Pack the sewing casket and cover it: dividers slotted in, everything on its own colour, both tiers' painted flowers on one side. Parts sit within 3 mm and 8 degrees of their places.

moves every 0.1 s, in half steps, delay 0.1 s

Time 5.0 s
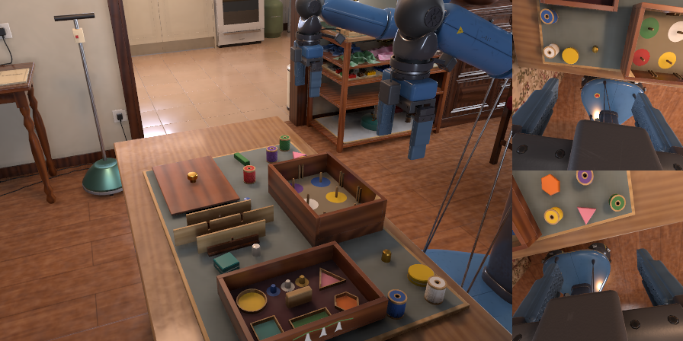C529 R536607558500600500471500596094e613563573 L565592437500600500471500596094e637557461

hold
B501499500
B504496499
R500500500 B508493498
B512489498
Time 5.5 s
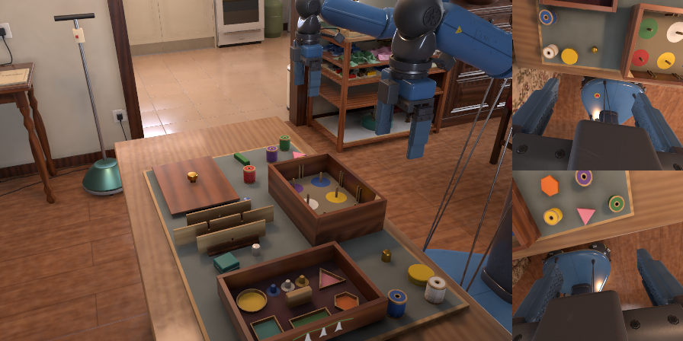C529 R535607558500600500471500596094e612563573 L564592438500600500471500596094e636557462

B515485497
B518482496
B521480495
L499498502 B524477495
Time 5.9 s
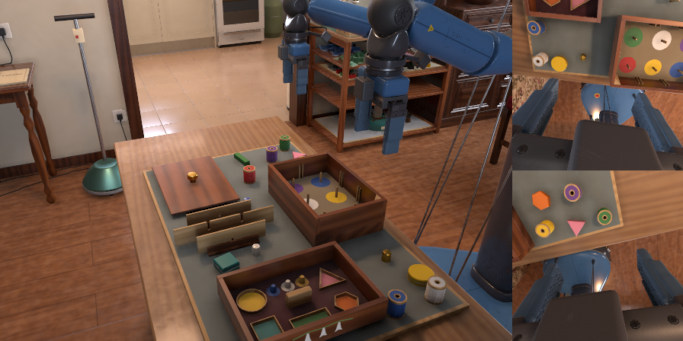C529 R526607565500600500472500596094e605563578 L554592444500600500472500596094e628557466

B526475495
B528473494
B530471493
B531470493
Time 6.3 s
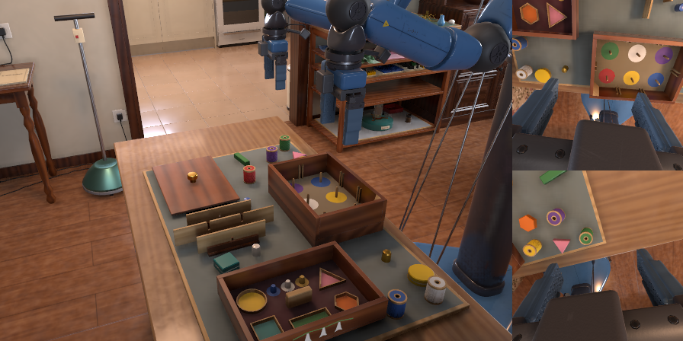C529 R512607575500600500474500596094e591563587 L537592454500600500474500596094e612557475

B532469494
B532469494
B532469493
B531470493
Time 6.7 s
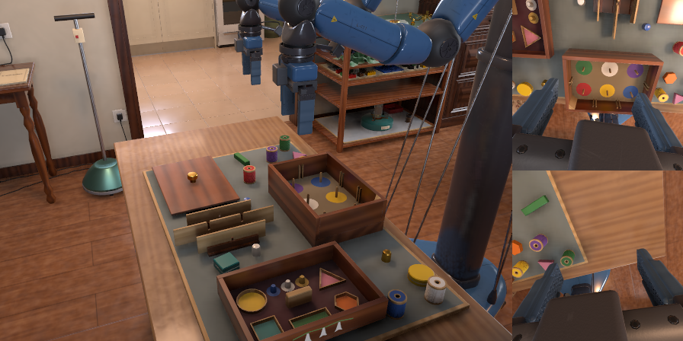C529 R494608588500600500476500597094e574563598 L517592466500600500476500597094e593557485

B530471494
B529473494
B527474494
B525476495
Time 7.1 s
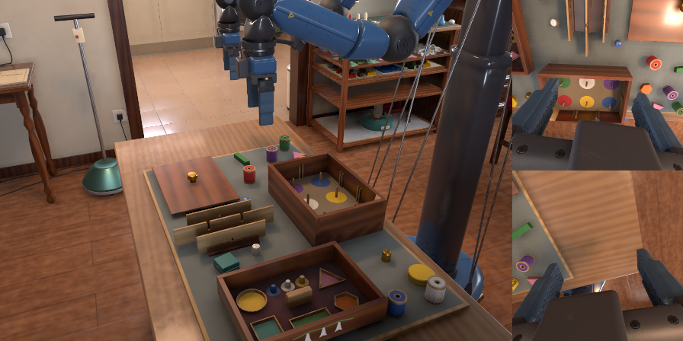C529 R479608601500600500478500597094e559563609 L499592478500600500478500597094e575557496

B522479495
B519482496
B516485497
B512488497
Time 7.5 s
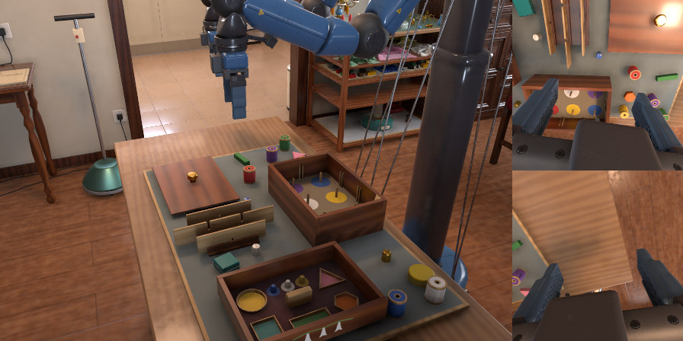C529 R468608610500600500479500598094e547563617 L487592487500600500479500598094e562557504

B509492498
B505495499
hold
hold
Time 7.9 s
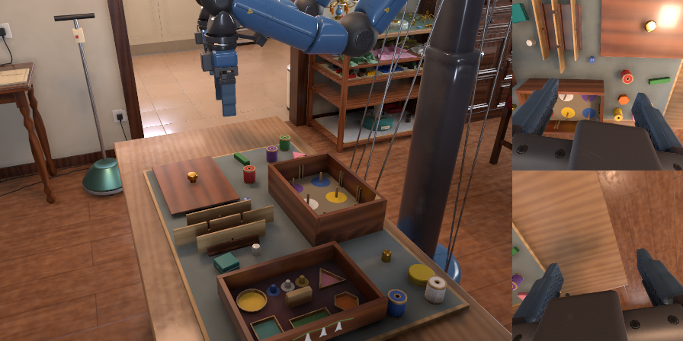C529 R464608613500600500479500598094e543563621 L482592490500600500479500598094e557557508

hold
hold
hold
hold
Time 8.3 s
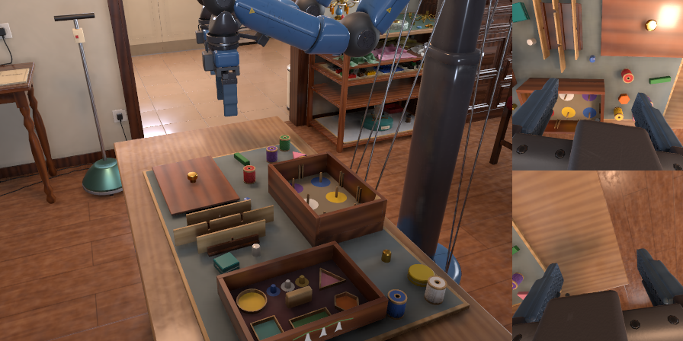C529 R465607612500600500479500598094e543563621 L483592490500600500479500598094e557557508

R507492512499504504500 L499514489499498504460
R518480524497510510500 L499530473497496510460
R535468539497516518500 L502550455496492513460
R545458554498520522500 L504566443496490513460
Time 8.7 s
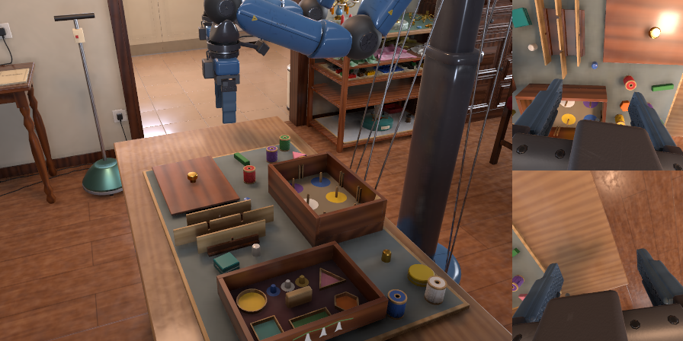C529 R467605616495600499485500599094e546565622 L482597486495600499477500597077e559559507

R549458562499522525500 L503576438496490515460
R549466563499524527500 L499582437495490517467
R542476557499522525500 L498584441495490517500
R534484549501518519500 L499580444496490515500
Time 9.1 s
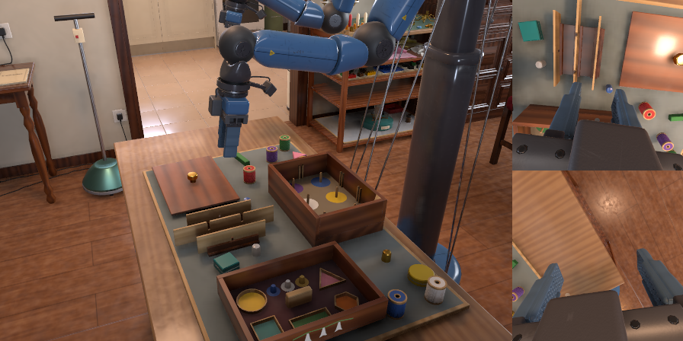C529 R478596630475597500502501600094e563571626 L482614472484599495469500595033e565562504

R524490534503512513500 L499572452494492513500
R515494521502508507500 L499558460495494511500
R507498510501504502500 L499540473496496507500
L500524484496496505500
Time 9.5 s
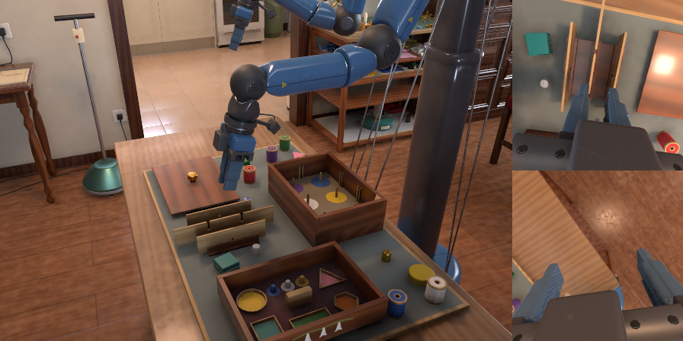C529 R483594637467594503510500599094e574573627 L482629462476597491464500593022e568563501

L500512492
hold
hold
hold
hold
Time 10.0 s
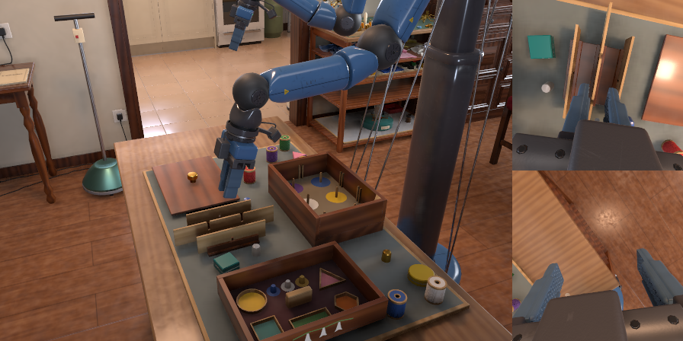C529 R483594637466594504510500599094e574573627 L482631461475596489463500593022e568563501

hold
R500504500 L500504500
R500518500e502518501 L500516500e500518500
R502534501e502536501 L500532500e500536500
R502540501e500544500 L501540502e502544501
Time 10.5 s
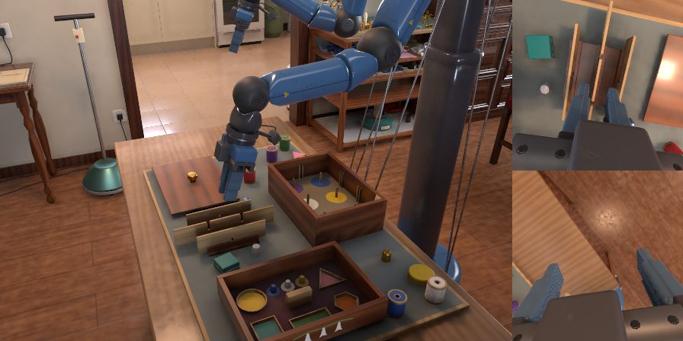C529 R483597637466594504510500599094e574575627 L482634461475596489463500593022e568564501

R500534500e500540500 L500536500e502540501
R498524499e500528500 L500524500e500528500
L500508500
hold
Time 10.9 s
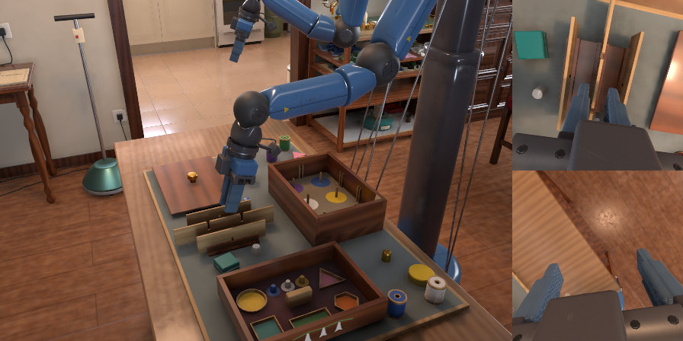C529 R482604636466594504510500599094e574583627 L482641461475596489463500593022e569573501

hold
hold
hold
L495514496
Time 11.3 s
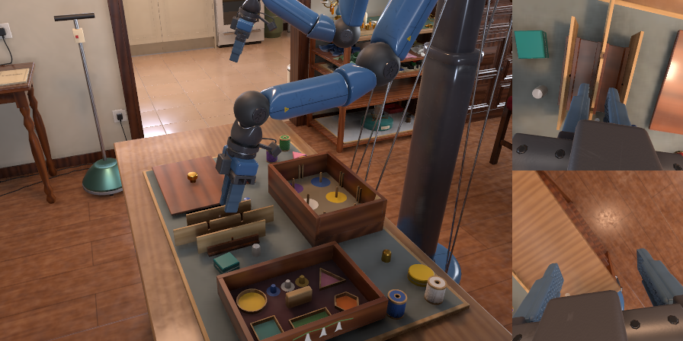C529 R483604637466594504510500599094e574583627 L482641461475596489463500593022e569573501

L491530495
L493538496502502501500
L494538498
L496530499
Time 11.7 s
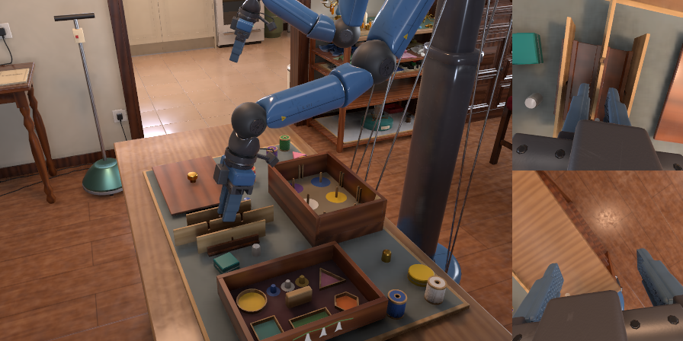C529 R482604636467594504510500599094e574583627 L481647460474596490464500593022e566571500

L500520500
hold
hold
L500500500500500500478
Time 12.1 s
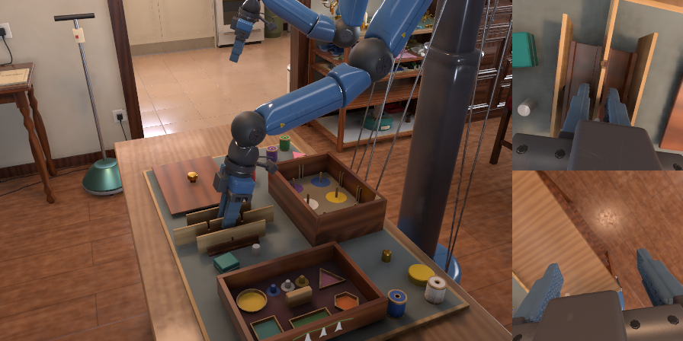C529 R482604636467594504510500599094e574583627 L480651460474596490464500593022e564570499

hold
hold
hold
hold
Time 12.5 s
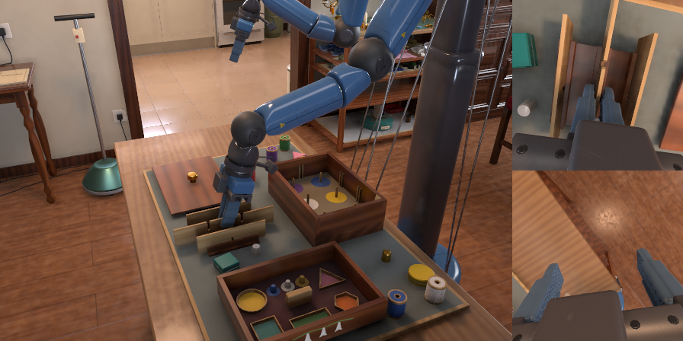C529 R482604636467594504510500599094e574583627 L480651460474596490464500593004e564569498

hold
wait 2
L502480501
L502458501500498500500
L510436503500492500500
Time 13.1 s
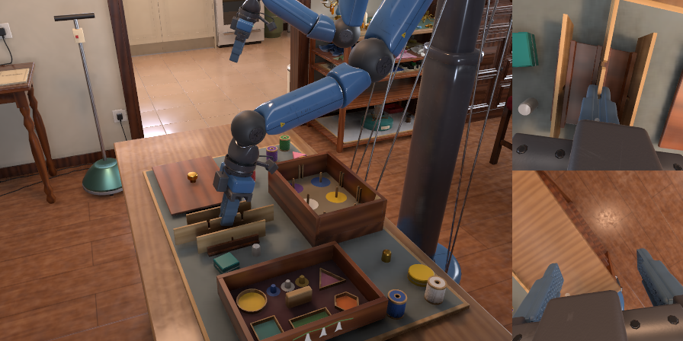C529 R482604636467594504510500599094e574583627 L480650460474596490464500593003e565570499

L521418508500486500500
L532414511498476501500
L541420516498468499500
L552444521500458500500
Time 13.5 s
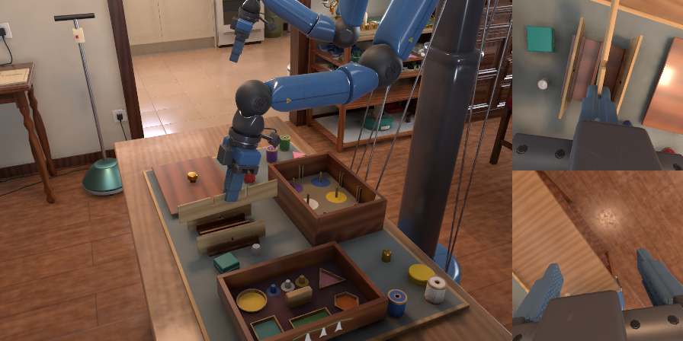C529 R482604636467594504510500599094e574583627 L485633461475596487453500588003e572575503

L562468524500450500500
L572482524500444500500
L579488528499438502500
L581496531498438501500
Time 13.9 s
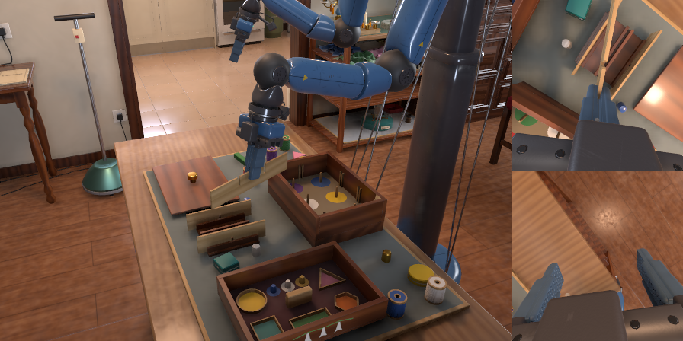C529 R482604637467594504510500599094e574583627 L498624466481596478425500566003e582580509

L583498531498438499500
L583502531500438500500
L581506531500438500500
L581512531498438499500
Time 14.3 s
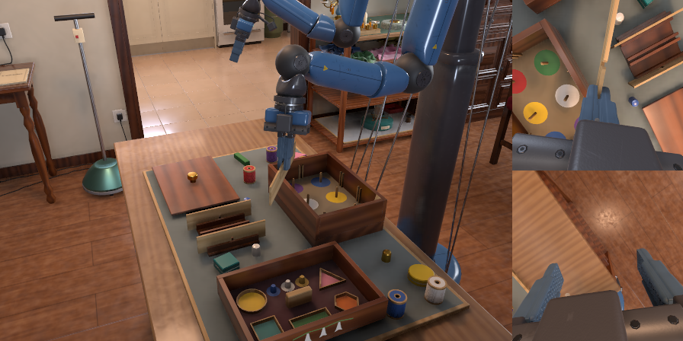C529 R483604637466594504510500599094e574583627 L517623473492595471403499523003e595583516

L577516530498440499500
L568516525500448500500
L554516521501458498500
L537512517501470498500
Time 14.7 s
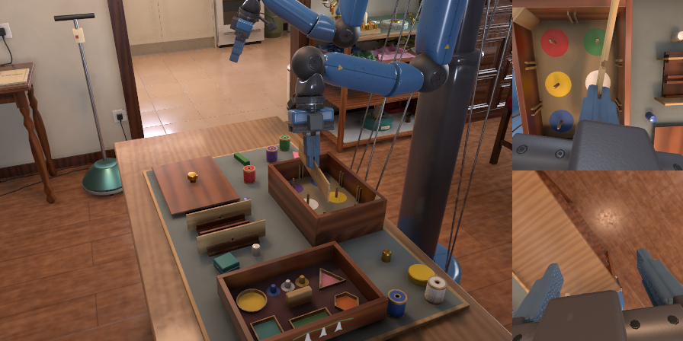C529 R483604637467594504510500599094e574583627 L533626480506595469402499479003e606584519

L524508511500482500500
R500500500 L512504503500492500500
hold
hold
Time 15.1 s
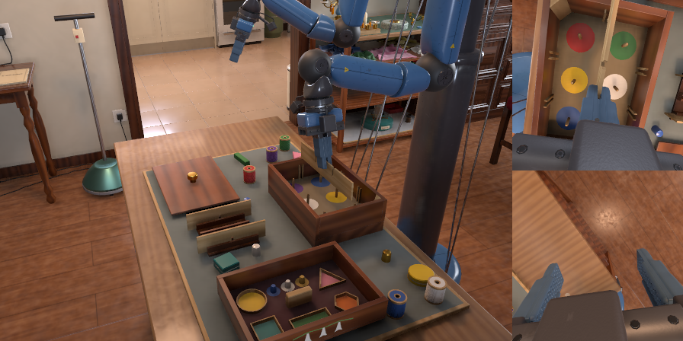C529 R483604637467594504510500599094e574583627 L539628482511595471407500464003e609584520

hold
L499504502
L499510502
L499512502
L499512502
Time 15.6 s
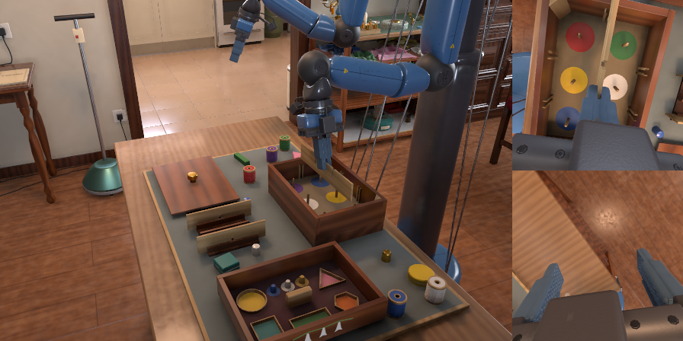C529 R483604637466594504510500599094e574583627 L539629482511595471407500464003e609584520

L499508502
L499504504502500501500
L499504502
L500506500504500501500
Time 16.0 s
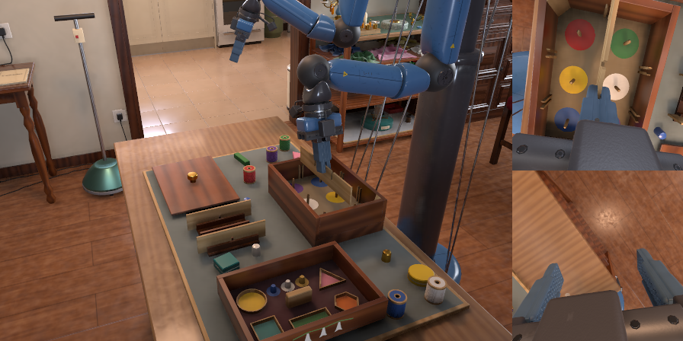C529 R483604637467594504510500599094e574583627 L539631483511595471407500464003e609584520

L500506500506500502500
L500506500506500502500
L500510500
L502514499
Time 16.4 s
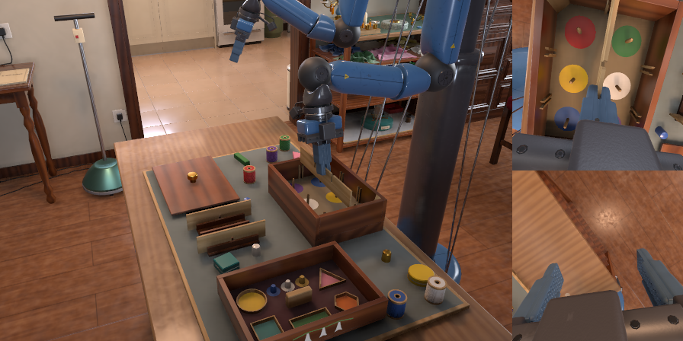C529 R483604636466594504510500599094e574583627 L539633483510596475407500464003e609584520

L502516499
L500520500
L500524500
L500528500
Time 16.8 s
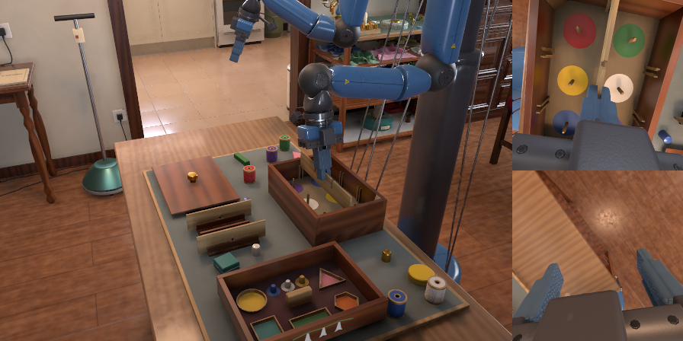C529 R483604637466594504510500599094e574583627 L539637482510596475407500464003e610584520

L500530500
L500528500
L500520500
L500516500
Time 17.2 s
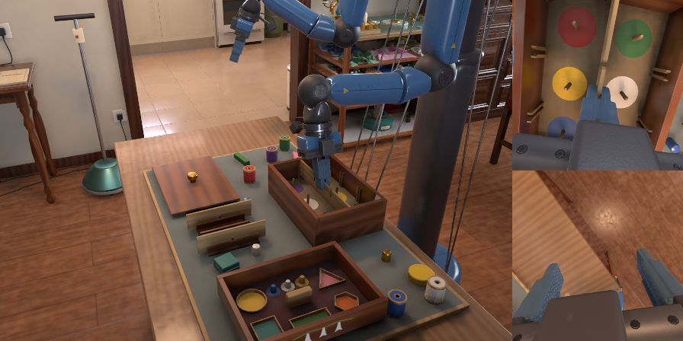C529 R483604637466594504510500599094e574583627 L539643482510596475407500464003e609584520

L500510500
L500506500
hold
hold
